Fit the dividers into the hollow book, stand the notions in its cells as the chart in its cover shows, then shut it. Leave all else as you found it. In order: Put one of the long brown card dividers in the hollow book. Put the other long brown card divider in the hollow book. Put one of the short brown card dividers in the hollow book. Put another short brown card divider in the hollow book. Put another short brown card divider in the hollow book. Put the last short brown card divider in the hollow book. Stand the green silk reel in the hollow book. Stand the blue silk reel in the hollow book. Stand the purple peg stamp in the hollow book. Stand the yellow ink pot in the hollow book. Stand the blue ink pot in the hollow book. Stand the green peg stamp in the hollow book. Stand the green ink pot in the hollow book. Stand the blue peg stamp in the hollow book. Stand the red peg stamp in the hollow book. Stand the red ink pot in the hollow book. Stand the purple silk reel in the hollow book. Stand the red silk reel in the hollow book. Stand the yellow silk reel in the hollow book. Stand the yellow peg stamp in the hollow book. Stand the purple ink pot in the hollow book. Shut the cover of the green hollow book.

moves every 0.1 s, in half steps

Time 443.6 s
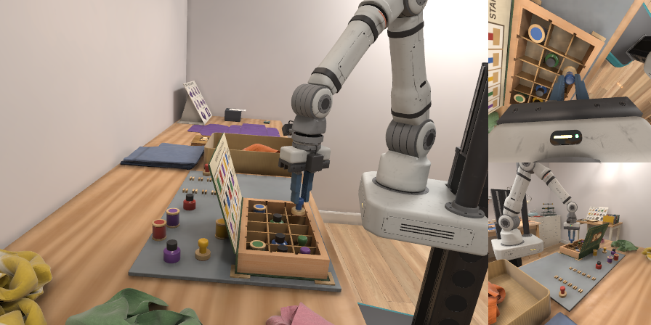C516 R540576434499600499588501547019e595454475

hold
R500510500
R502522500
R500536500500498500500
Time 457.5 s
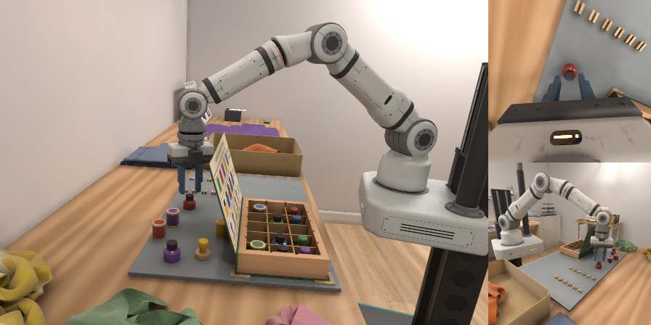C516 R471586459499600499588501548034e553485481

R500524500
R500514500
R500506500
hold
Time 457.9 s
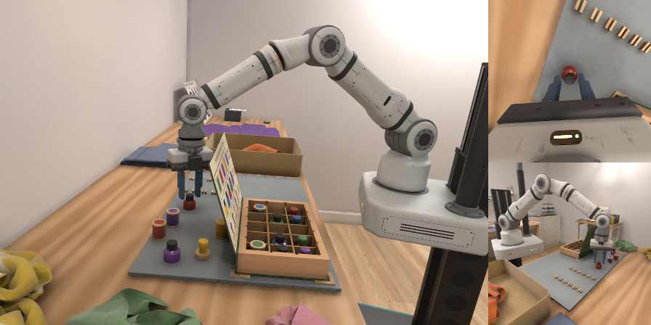C516 R471589459499600499588501548034e551487481

R500500500
hold
R500500500500500500466
hold
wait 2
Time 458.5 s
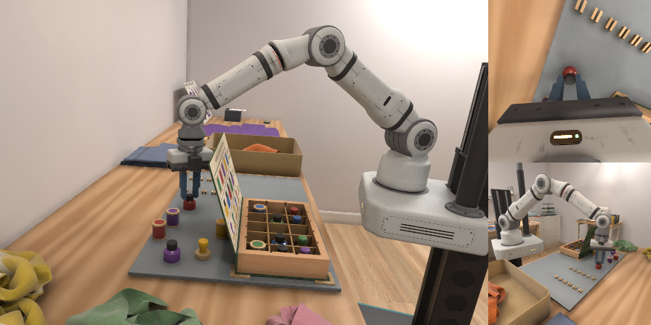C516 R471589459499600499588501548020e551487481

hold
hold
R502494500
R502476500
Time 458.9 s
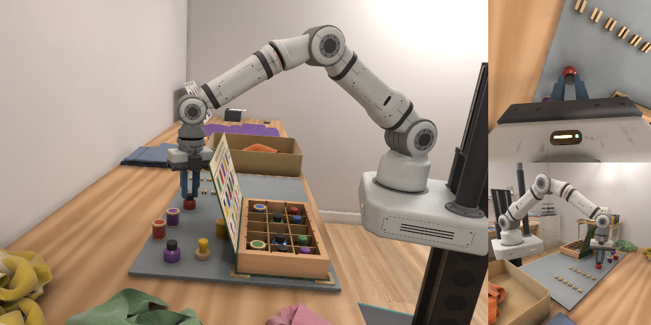C516 R471588459499600499588501548018e551487481

R502454500
R502442502
R508442508500498500500
R535450526500496500500
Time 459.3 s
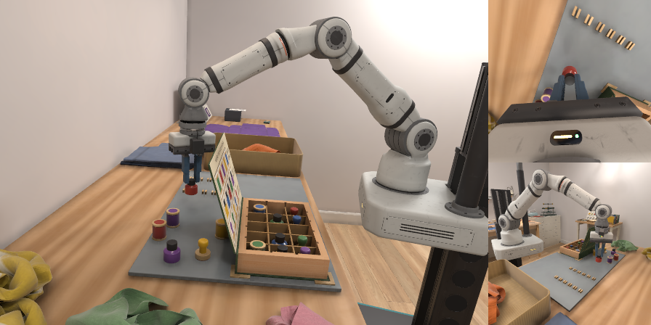C516 R473576461499600499587501549018e555482482

R562456545500496500500
R583466554500496500500
R593476553500496498500
R600486545500494498500
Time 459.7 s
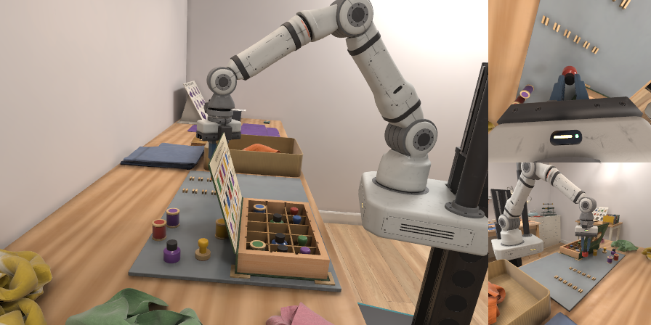C516 R490570472499600499586501551018e568467488

R604490531500492500500
R600498495502492500500
R588502459502490498500
R570504426500490498500
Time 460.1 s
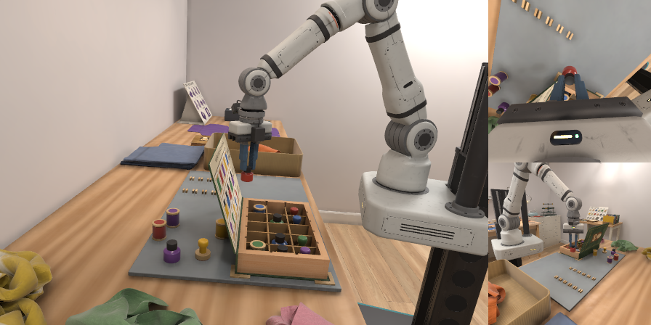C516 R510570469499600500582501557018e583457489

R555506409500490498500
R543506398500492500500
R534508394500492500500
R532508394498492500500
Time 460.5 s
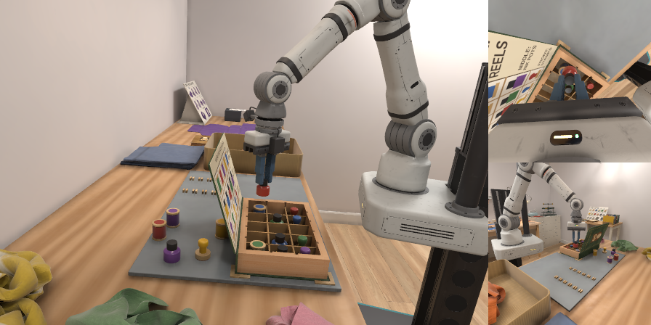C516 R520571447499600500578501562018e587456481

R532508394498492500500
R531510398498492500500
R529514406500492498500
R520516431500492498500
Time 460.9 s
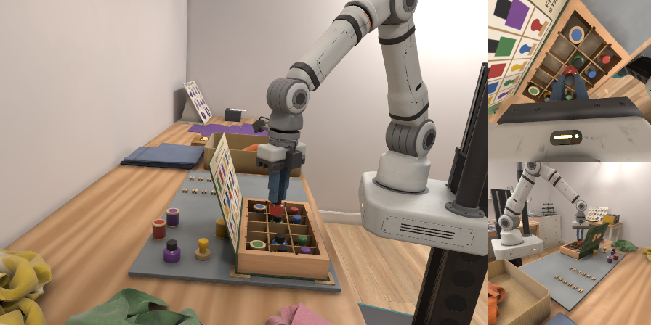C516 R527574426500600500574500567018e587459471

R514516457498492500500
R505508480
hold
hold
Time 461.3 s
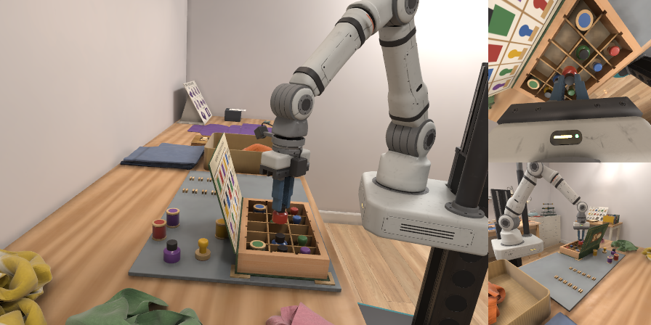C516 R528576422499600499573501569018e587461467

hold
hold
R500510500
R500524500
R500536500
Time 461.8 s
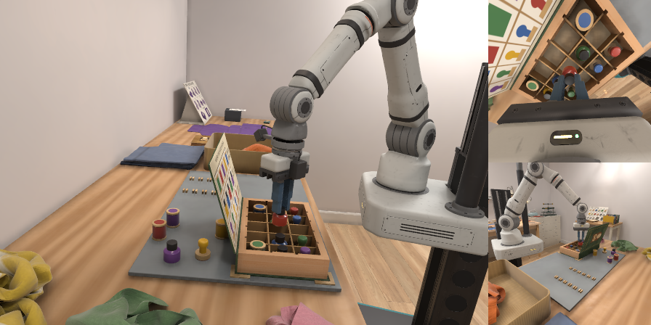C516 R528578422500600499573501569018e586461467

R500542500
R500540502
R500532500
R500520500
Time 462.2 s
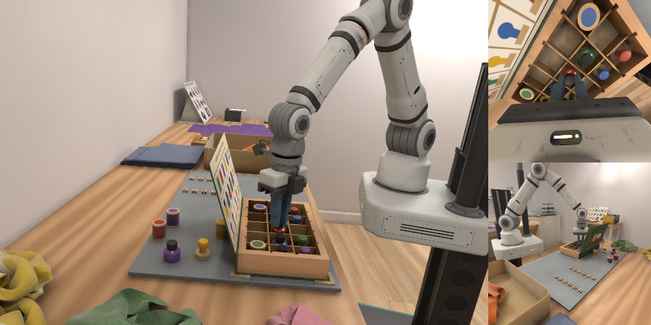C516 R527586422499600499573501569018e582465464

R502512500
hold
hold
hold
R500500500502500500510
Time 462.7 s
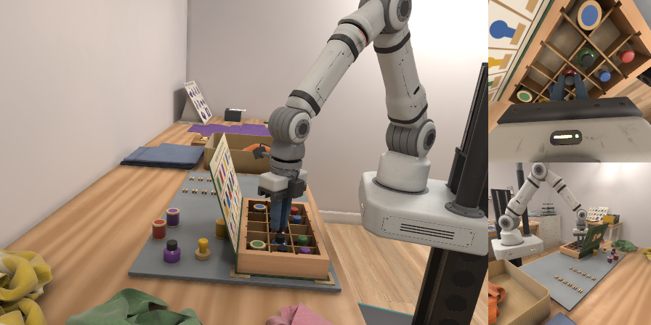C516 R528588422499600499573501569018e582465464

R500500500500500500506
hold
hold
R500490500
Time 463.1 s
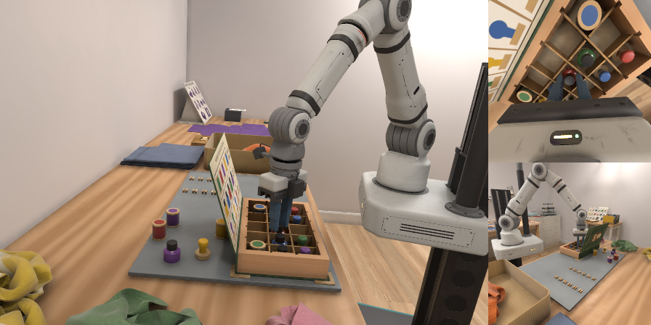C516 R528588422499600499573501569024e582465464

R500470500
R496444500
R488422501
R476408503500500498500
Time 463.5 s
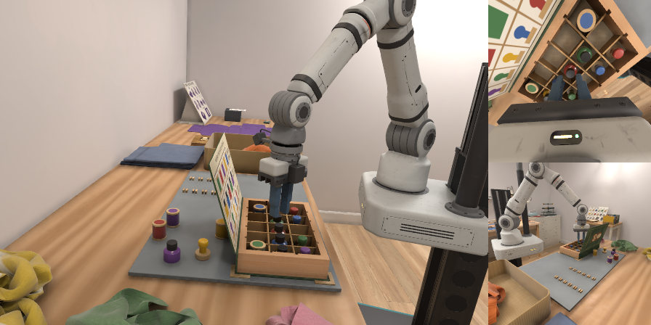C516 R527577422499600499573501569024e586461467

R464402504
R454402506
R446404507
R436410507
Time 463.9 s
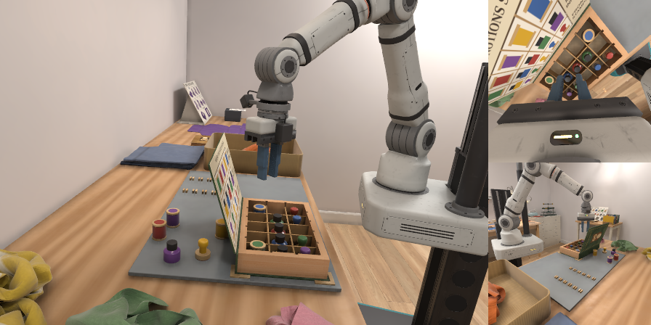C516 R517556423500600499573501569024e587459472

R428418506
R420426506500500498500
R412436509498500498500
R404456511
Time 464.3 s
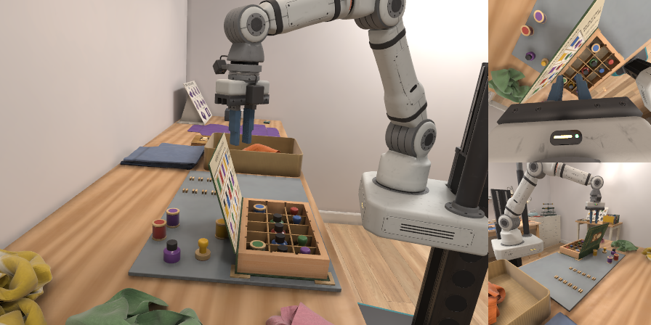C516 R501539425501600498573500569024e579463471

R397484515
R399516515
R407550517
R421574518
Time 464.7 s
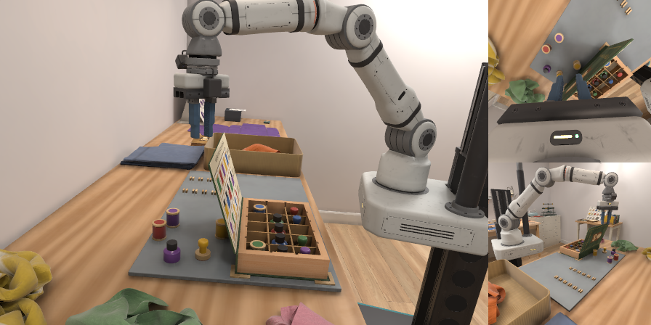C516 R480541428502600498572500569024e563478469

R435588517500500502500
R449596517
R461600516
R471602516
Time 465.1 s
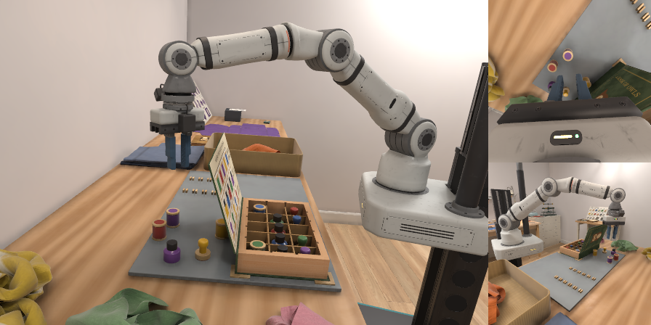C516 R468561431501600498572501569024e553491468

R481600513
R490584509502500502500
R496560504
R498534502502500504500
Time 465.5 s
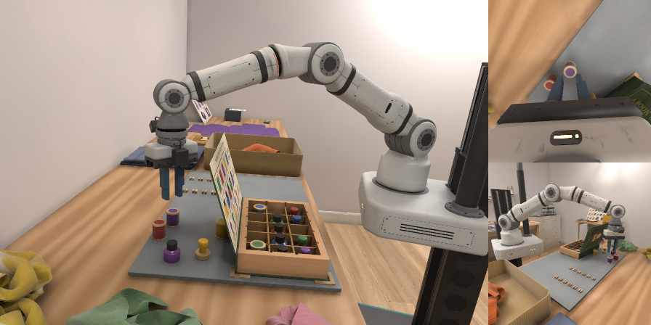C516 R465579434500600499572500569024e548498468

R500514500
hold
hold
hold
R500500500500500500522
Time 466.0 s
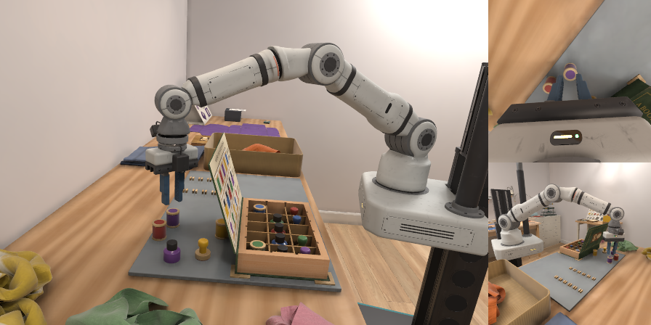C516 R465581434499600500572501569024e549498468

hold
hold
hold
hold
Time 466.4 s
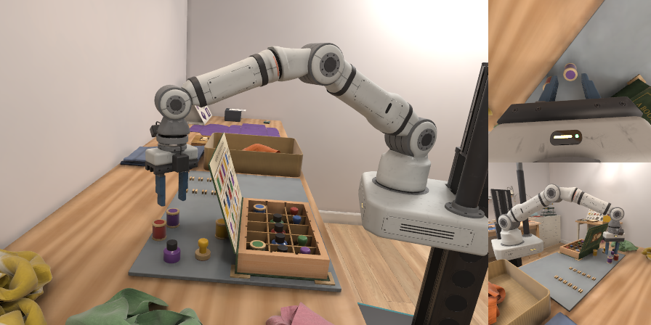C516 R465581434499600500572501569046e549498468

hold
R502502500
R504510500
R504520500
